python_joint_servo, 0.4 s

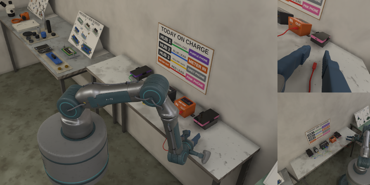R joints 38 63 103 104 70 8, 629 -184 905, 80 53 -27, 58 -81 9, 40. Torso joints 255. Base. Camera -99 -1096 2024, 31 74 -59, 93 -38 1
arm.servo_j([0.670, 1.101, 1.799, 1.809, 1.230, 0.144])
arm.gripper.move(0.040)
torso.move(0.255)
base.move(0.000, 0.000, 0.000)

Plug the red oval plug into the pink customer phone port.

arm.servo_j([0.665, 1.147, 1.788, 1.825, 1.237, 0.111])
arm.gripper.move(0.021)
